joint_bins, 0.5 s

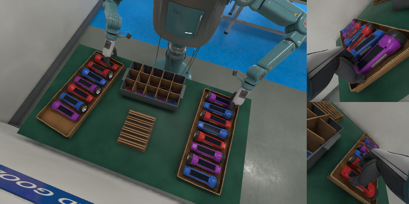R joints 7 50 -10 129 25 -81 44, 433 -330 861, -1 0 -100, 98 -18 -1, 27, tips 15 17 124, 16 76 125, 6 43 74. L joints 32 83 -57 111 40 -33 50, 433 418 811, 0 0 -100, -100 4 0, 23, tips 15 -21 124, 15 -75 125, 6 -44 74. Torso joints 293. Base. Camera 910 66 1642, -37 -9 -93, -33 94 5

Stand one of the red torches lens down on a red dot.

121 123 124 117 119 146 125 73 128 128 128 128 128 128 128 128 128 136 144 135 144 150 120 117 21 128 126 127 128 130 127 128 128 124 128 128 128 128
